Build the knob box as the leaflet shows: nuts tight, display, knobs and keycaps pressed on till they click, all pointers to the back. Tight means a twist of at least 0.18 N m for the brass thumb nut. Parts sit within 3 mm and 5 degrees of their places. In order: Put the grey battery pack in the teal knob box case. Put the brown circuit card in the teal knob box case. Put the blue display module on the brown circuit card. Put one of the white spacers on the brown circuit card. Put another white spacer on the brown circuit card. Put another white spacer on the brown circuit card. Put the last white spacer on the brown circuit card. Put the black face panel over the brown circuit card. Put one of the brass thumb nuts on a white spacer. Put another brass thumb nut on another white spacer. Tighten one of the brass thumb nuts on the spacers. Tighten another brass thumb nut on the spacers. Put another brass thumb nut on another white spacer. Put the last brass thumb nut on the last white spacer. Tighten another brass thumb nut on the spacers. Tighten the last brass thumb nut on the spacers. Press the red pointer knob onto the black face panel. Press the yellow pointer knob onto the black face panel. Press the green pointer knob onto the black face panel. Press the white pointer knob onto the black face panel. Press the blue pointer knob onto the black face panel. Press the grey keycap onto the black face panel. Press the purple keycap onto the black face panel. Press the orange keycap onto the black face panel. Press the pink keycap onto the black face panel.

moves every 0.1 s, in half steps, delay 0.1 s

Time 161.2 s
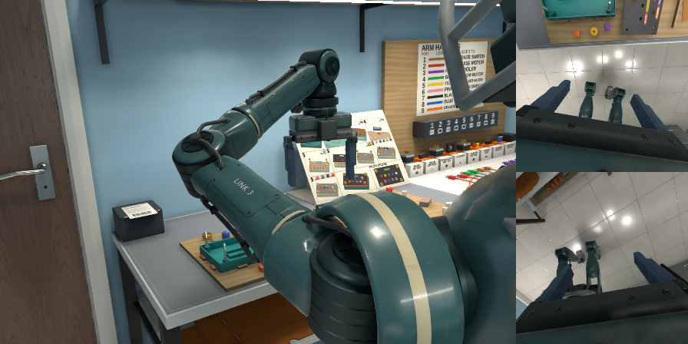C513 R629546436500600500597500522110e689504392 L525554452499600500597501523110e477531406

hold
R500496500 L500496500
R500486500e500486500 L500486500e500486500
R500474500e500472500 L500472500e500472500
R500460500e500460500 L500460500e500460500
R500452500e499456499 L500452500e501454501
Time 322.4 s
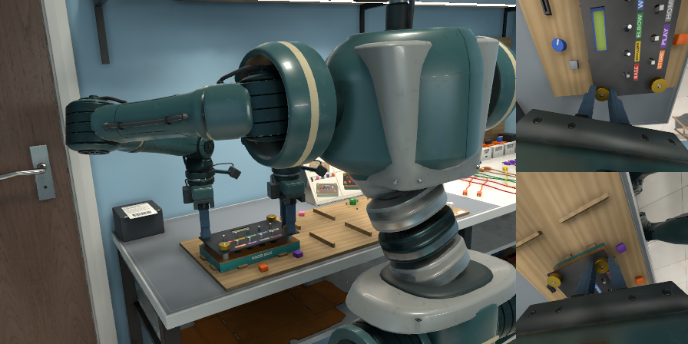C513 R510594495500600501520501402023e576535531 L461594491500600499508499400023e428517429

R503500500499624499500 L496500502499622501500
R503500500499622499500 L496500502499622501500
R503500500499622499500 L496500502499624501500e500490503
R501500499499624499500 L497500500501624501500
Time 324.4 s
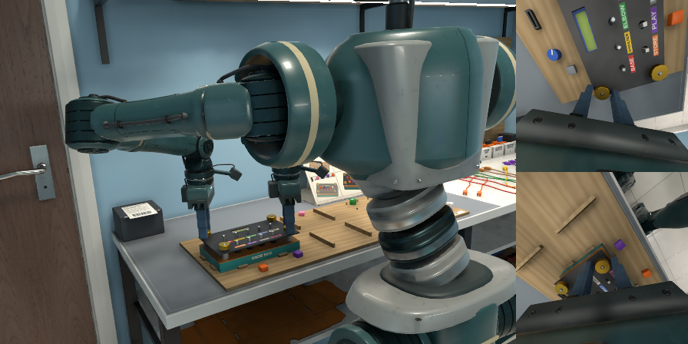C513 R511595495501600501520501402033e577536530 L460594492500600499508499400033e427517429

R499500499500376500500 L500500500500376500500
R500500500500376500500 L500498500501376501500
R503500500500376500500 L501502499500376500500
R500498500499376501500 L501500499500376500500e500502500
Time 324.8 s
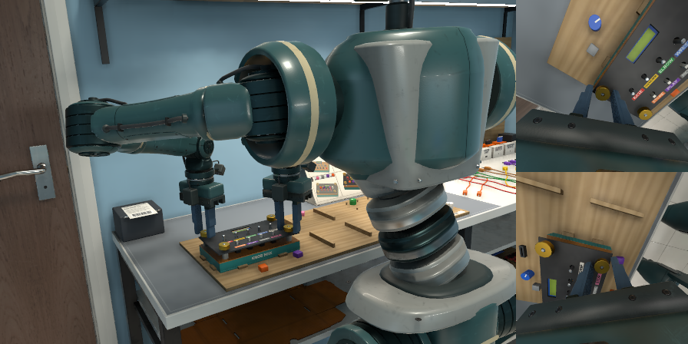C513 R510594495501600501589500455033e575530531 L460594492499600499583500444033e428518428

R500500500499378501500 L500500500500376500500
R500500500500378500500 L501500501500378500500
R500500500500378500500 L500500500500378500500
R500500500500376500500 L500500500501376501500
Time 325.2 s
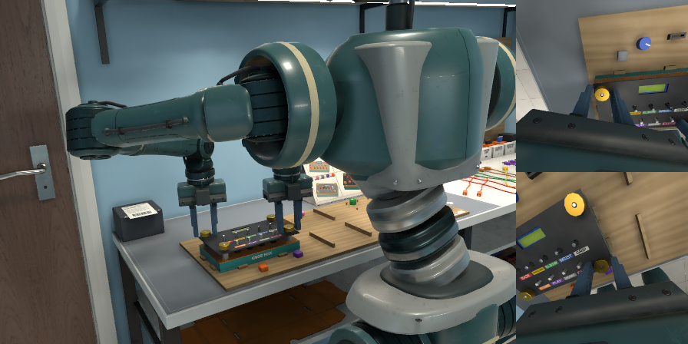C513 R511594495500600501591500541033e574526532 L461594492500600499596501529033e428519428

R500500500500378500500 L500500500501378501500e500506497
R500500500500376500500 L501500499500376500500
R500498500500376500500 L500500500501376499500
R500500500500384500467 L500500500500384500467e498502496
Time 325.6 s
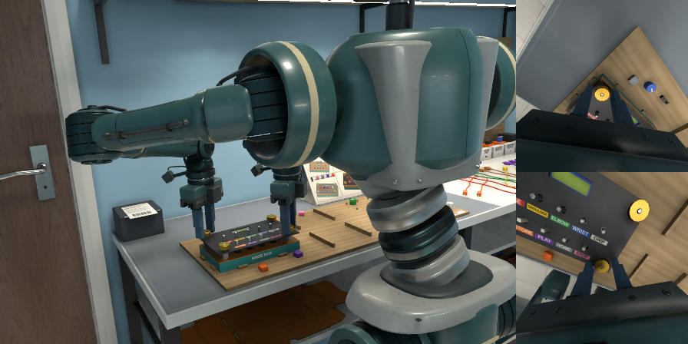C513 R511594495500600501526499596033e573522533 L461594492500600499538501592033e428521428

R500500500500424500500 L500500500500426500500
R500500500 L499498501500472500500
R500500500500496500500
hold
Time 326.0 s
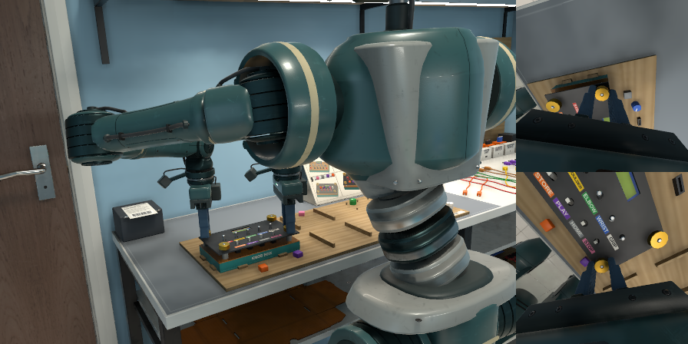C513 R511594495500600501482499598023e573520533 L460594492500600499494501600023e428522427

hold
R500500500500550500500 L500500500500550500500
R500500500500598500500 L500502500500600500500
R500500500500620500500 L500502500500622500500
R500500500500624500500 L500502500500624500500e499488501
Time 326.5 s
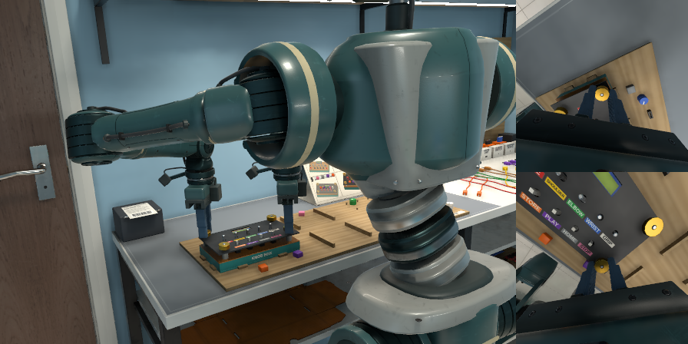C513 R511594495500600501516499599023e573521533 L460594492500600499528501596023e428522427

R500500500500622500500 L499502499500622500500
R500500500500622500500 L499502499500622500500
R501500501500624500500 L499500499500624500500e500492503
R501500501500622500500 L499500499500622500500
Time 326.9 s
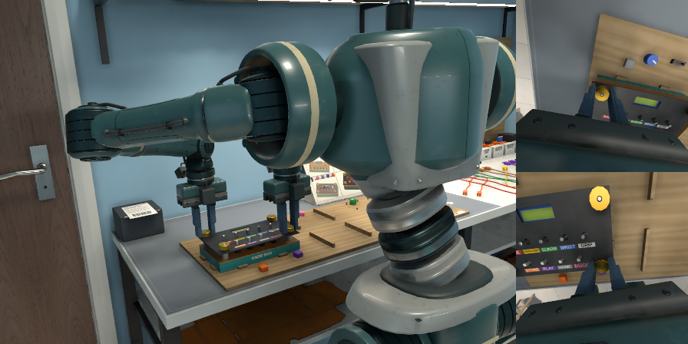C513 R510594495500600501587500550023e574525532 L461594492500600499592501538023e428520428

R501500501499624499500 L499500499500624500500
R501500501499624499500 L497500500499624501500e502490507
R501500501500624500500 L497500500499622501500
R501500501500626500500 L497500500499624501500
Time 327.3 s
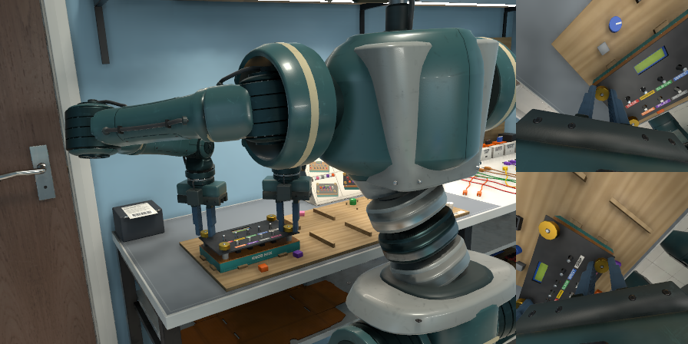C513 R510595495500600501594500465023e575529532 L461594492500600500588500453023e427518428

R501500501499624499500 L497500500499624501500
R501500501499622499500 L497500500499622501500e500492503
R501500501499624499500 L497500500499624501500
R503500500499624499500 L496500502499622501500e502490507
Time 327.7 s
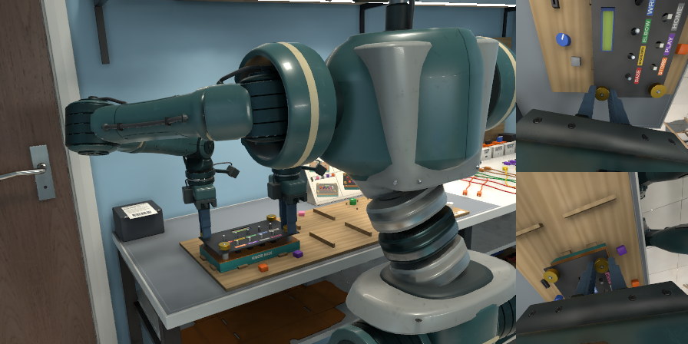C513 R510595495500600501531501405023e576534531 L461594491500600500518500402023e427517428

R503500500499622499500 L496500502499622501500
R503500500499624499500 L496500502499624501500
R503500500499624499500e505536486 L497500500499624501500e502490504
R501500499499622499500 L497500500499622501500
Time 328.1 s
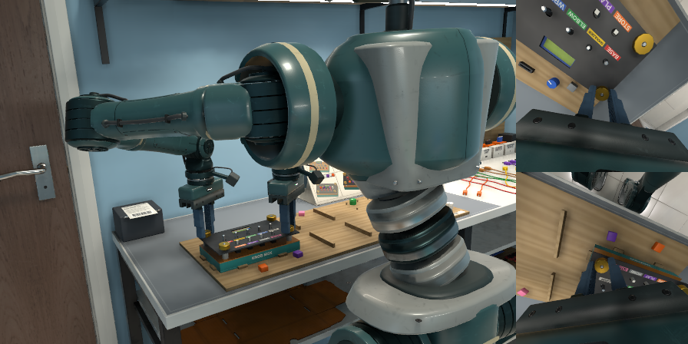C513 R510595495500600501445501416023e577540529 L461594491500600499435500424023e427516429

R501500499499622499500 L496500502499622501500
R500500500499616499515 L496500502499616501514e500492503
R500500500500574500510 L497500500500574503510
R500500500500530500500 L500500500500530500500
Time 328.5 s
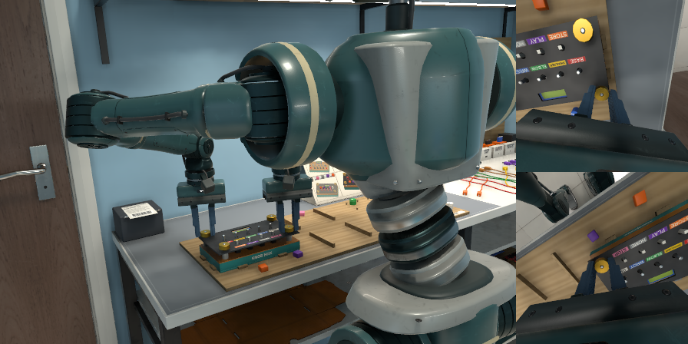C513 R511595495501600501401501487026e578547526 L460594491500600499400500500029e428514430

hold
R500500500500492500500 L499500501500492500500
R500500500500450500500 L500500500501450501500
R500498500500404500500 L501500501501404501500
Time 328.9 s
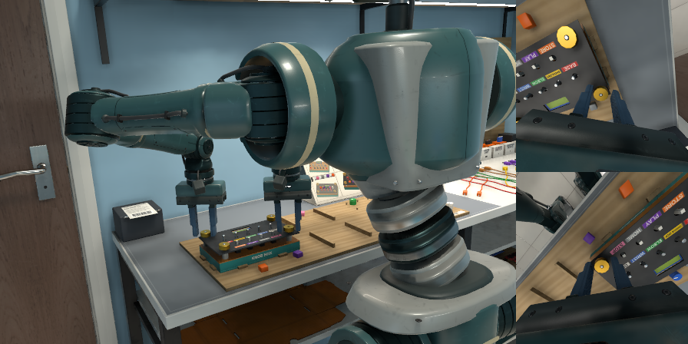C513 R510595495500600501400501499033e578548525 L460594491500600499401500511033e428514430

R500498500500382500500 L500500500500382500500e500502500
R500500500500378500500 L500500500500378500500
R501500499500376500500 L500500500500376500500
R501500499500376500500 L501500499500376500500
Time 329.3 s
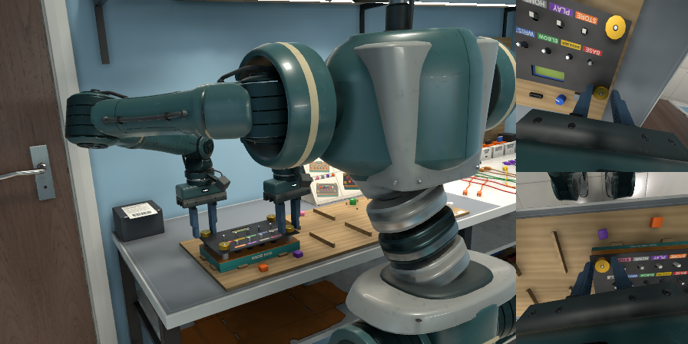C513 R510594495500600501429501430033e578542528 L460594492499600499420499440033e428515430

R500500500500376500500 L500500500501376501500e498502496
R500500500499378499500 L500500500501378501500
R500500500500376500500 L501500501501376501500
R499500499500376500500 L500500500500376500500
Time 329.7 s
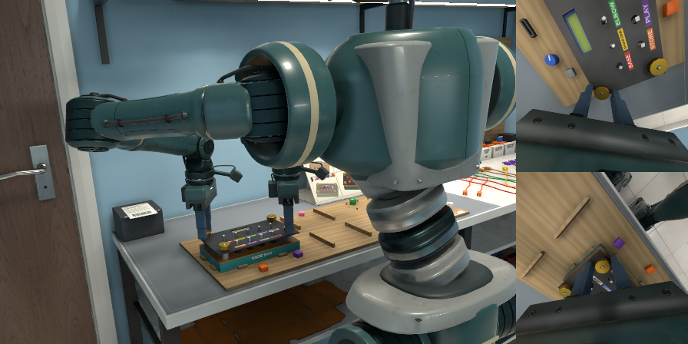C513 R511594495501600501510501400033e577536530 L460594492499600499497499400033e428516429

R500498500500376500500 L500500500501376499500e500506497
R500498500500378500500 L500500500501378499500
R500500500500376500500 L500500500500376500500
R501500499499376499500 L500500500500376500500e500502500
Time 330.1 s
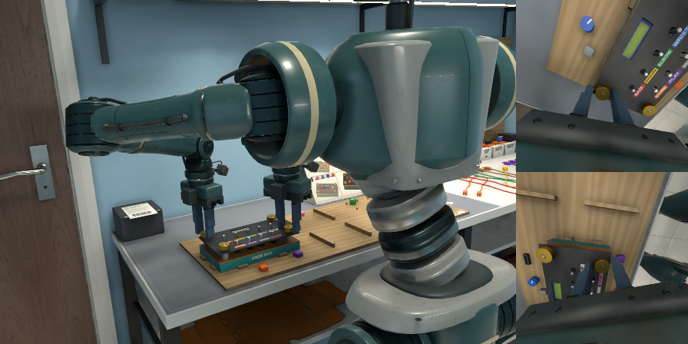C513 R511594495500600501583501445033e575530532 L460594492500600499575500434033e427518428

R500500500500378500500 L500500500500378500500
R500500500499378501500 L503498500500378500500
R500500500500378500500 L501500499500376500500
R500500500500378500500 L500500500501378501500
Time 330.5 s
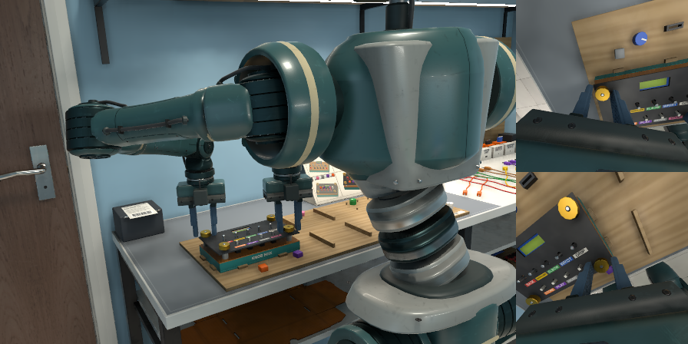C513 R511594495500600501595500531033e574526532 L460594492500600499598500518033e428519428

R500500500500378500500 L500500500501378501500e498502496
R500500500500378500500 L500500500500378500500
R500500500500376500500 L500500500500376500500
R500498500500384500467 L500502500500386500467
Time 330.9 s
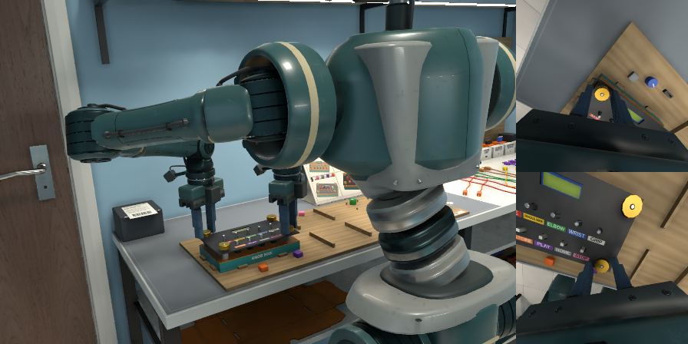C513 R511594495500600501537499593033e573522533 L460594492499600499548501588033e428521428

R500500500500428500500 L500500500500428500500
R500500500500472500500 L500500500500470500500
hold
hold
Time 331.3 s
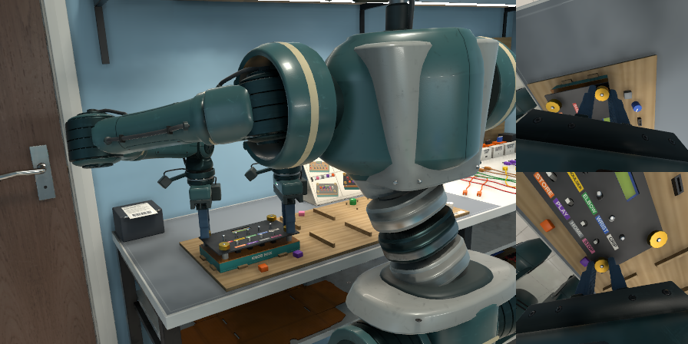C513 R511594495500600501482499598023e573520533 L460594492500600499494501600024e428523427

hold
R500500500500550500500 L500500500500550500500e499488501
R500500500500598500500 L500500500500600500500
R500500500500622500500 L500500500500622500500
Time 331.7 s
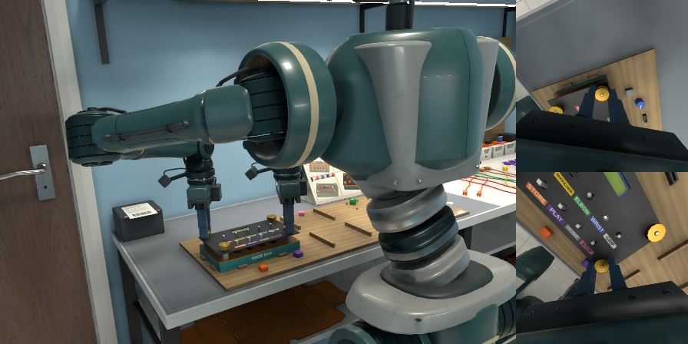C513 R511594495500600501506499600023e573520533 L460594492500600499518501598023e428522427

R500500500500622500500 L500500500500622500500
R500500500499624499500 L500500500500624500500e499488501
R500500500499622499500 L499500499499624499500
R500500500500624500500 L499500499499624499500
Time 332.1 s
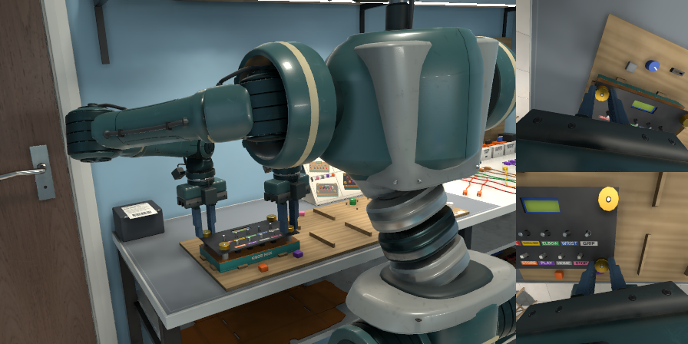C513 R510594495500600501580499560023e574524533 L461594492499600499587501549023e428520428

R500500500500624500500 L499500499500624500500e500490503
R501500501500624500500 L499500499500622500500
R501500501500622500500 L497500500500622500500
R501500501499622499500 L497500500500622500500
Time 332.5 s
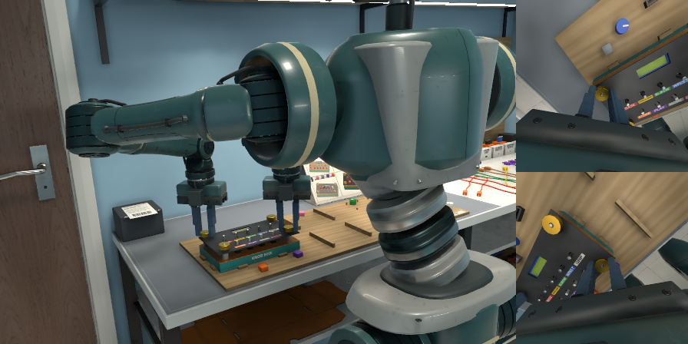C513 R510594495500600501597500474023e575528532 L461594492500600499593500462023e427518428

R501500501499622499500 L497500500499622501500e500492503
R501500501500624500500 L497500500499624501500
R501500501500624500500 L497500500499622501500e502488507
R503500500499624499500 L497500500500622500500
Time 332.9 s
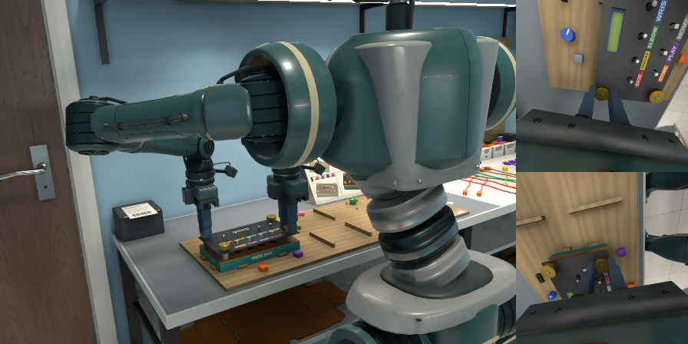C513 R510594495500600501542501409023e576533531 L461594491500600499530500404023e428517429

R503500500499624499500 L497500500499624501500
R503500500499622499500 L496500502499624501500
R503500500499622499500e505536488 L496500502499624501500e502490504
R503500500499624499500 L496500502499624501500
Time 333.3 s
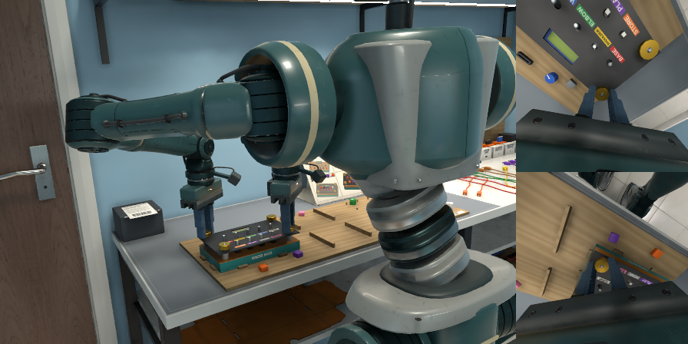C513 R510594495500600501455501411023e577538530 L461594491500600499444499417023e428516429

R501500499499622499500 L497500500499622501500
R500500500500624500500 L497500500499624501500e500490503
R500500500500614500515 L497500500499614501514
R500500500500574500510 L497500500499574501510
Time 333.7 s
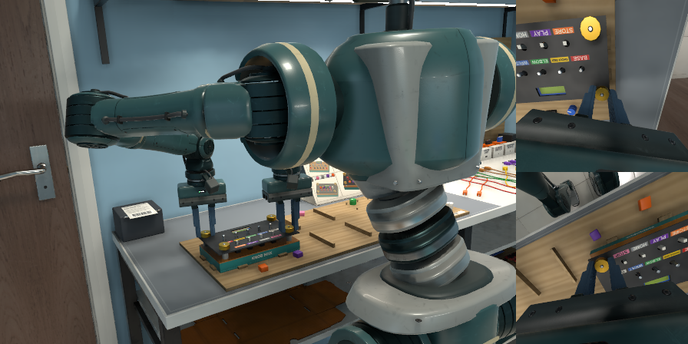C513 R510594495500600501403501478023e578545527 L461594491500600499400500491023e428514429

R500500500500530500500
hold
R500500500500492500500 L500498500500492500500
R500500500500452500500 L500498500500454500500
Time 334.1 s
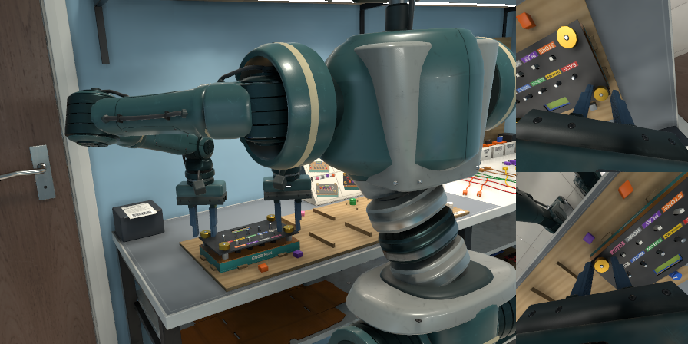C513 R510594495500600501400500500033e578548526 L460594491499600499401500512033e428514430

R500500500500410500500 L500500500500410500500
R500500500500386500500 L500502500500386500500e500502500
R501500499500384500500 L500500500501384501500
R501500499500380500500 L501498501501380501500
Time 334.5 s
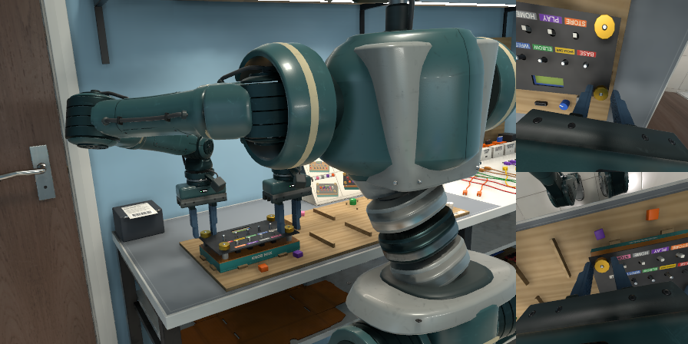C513 R510595495500600501420501440033e578544528 L460594491500600499413499451033e428515429

R500500500500384500500 L501500499500382500500
R500500500500382500500 L500500500501380499500e500506497
R500500500500382500500 L500500500501382501500
R500498500500382500500 L500500500501382501500
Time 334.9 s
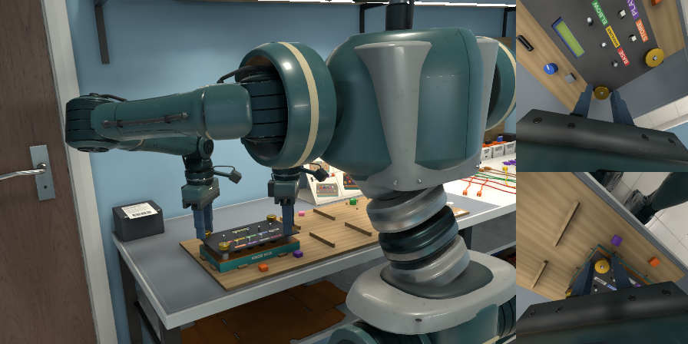C513 R511595495500600501492501400033e577537530 L460594492500600499480499402033e427516429

R500500500500382500500 L500500500500384500500e500502500
R500500500500382500500 L500500500500382500500
R500500500499382499500 L501500501500384500500
R500498500500382500500 L501500501500382500500
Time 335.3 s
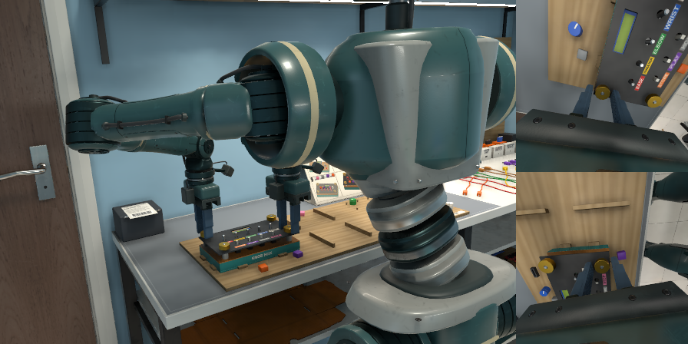C513 R511595495500600501570501428033e576532531 L460594492499600499560500420033e428517429

R499498499500382500500 L500500500500382500500e498504496
R501500499500384500500 L500500500501382501500
R500500500500382500500 L500500500501382501500
R500500500500380500500 L500500500500380500500
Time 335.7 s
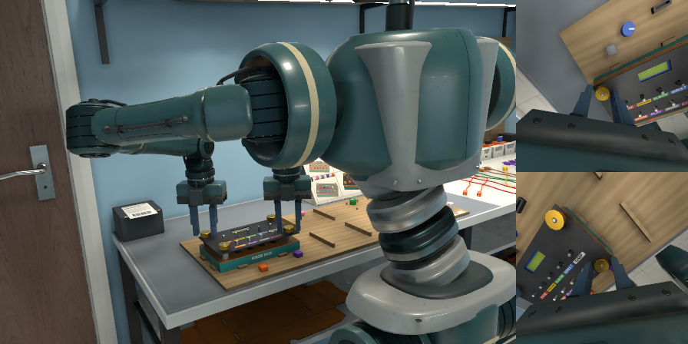C513 R511594495500600501600500505033e574527532 L460594492499600499600501493033e428518428

R500500500500390500467 L500500500501390499467e500504497
R500500500500432500500 L500500500500430500500
R500500500499472499500 L500500500500472500500
hold
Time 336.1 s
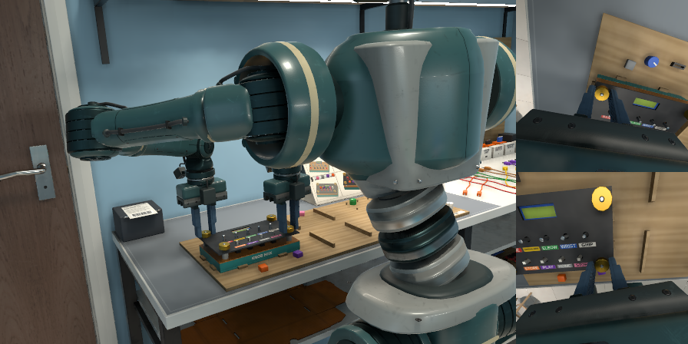C513 R510594495500600501578499563025e574524533 L461594492500600499585501553025e428520428

R500500500500500500500
hold
hold
R500500500500546500500 L499500499500546500500
R500500500500592500500 L499500499500592500500
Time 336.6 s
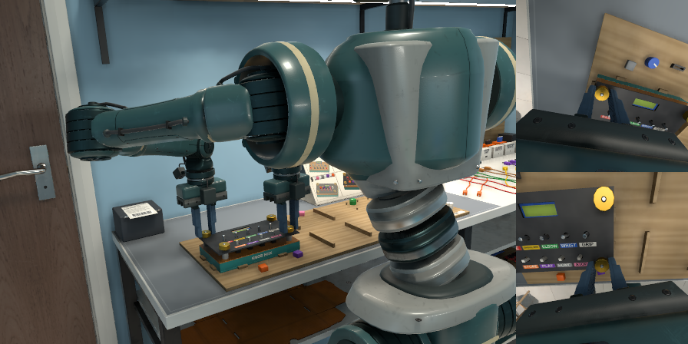C513 R510594495500600501577499564025e574524532 L461594492500600499585501553025e428520428

R500500500500614500500 L499500499500614500500e500492503
R501500501500616500500 L499500499500614500500
R501500501500616500500 L499500499500616500500
R501500501500614500500 L497500500500616500500e500490503
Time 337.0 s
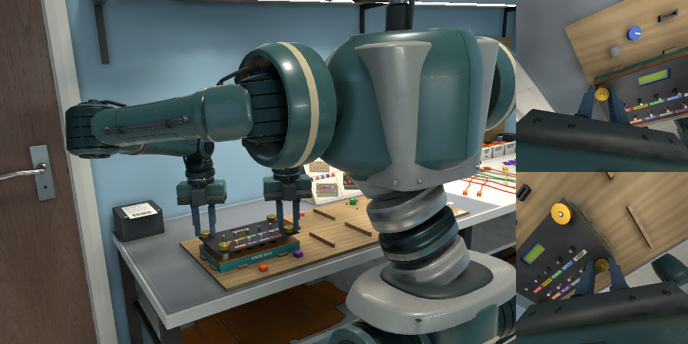C513 R510594495500600501600500496025e575527532 L461594492500600499599500484025e427519428

R501500501500614500500 L497500500500614500500
R501500501499614499500 L497500500499612501500
R501500501499614499500 L497500500499614501500
R503500500500614500500 L497500500499614501500e500490503
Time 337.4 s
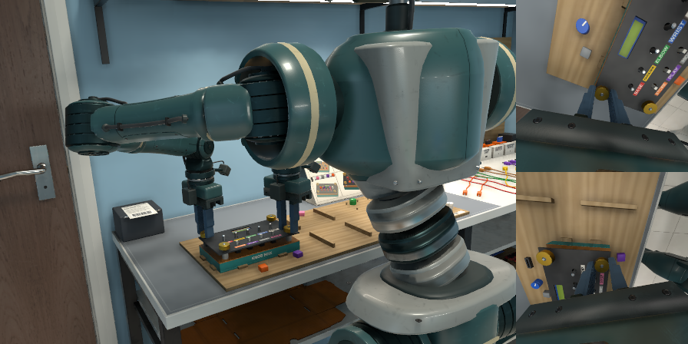C513 R510594495500600501565501424025e576532531 L461594491500600500555500416025e427517428

R503500500500614500500 L497500500499614501500
R501500501499616499500 L497500500499614501500
R500500503499618499500 L500500500500616500500e500490503
R499500501501606499500 L500500500499608499500
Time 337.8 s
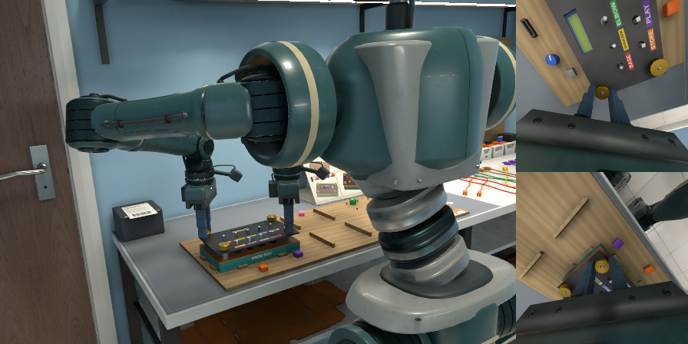C513 R511594495500600500488500401025e577536530 L460594492499600499476499403025e428516429

R500500500501568499500 L500500500499568499500
R500500503500528500500 L500500497500528500500
hold
hold
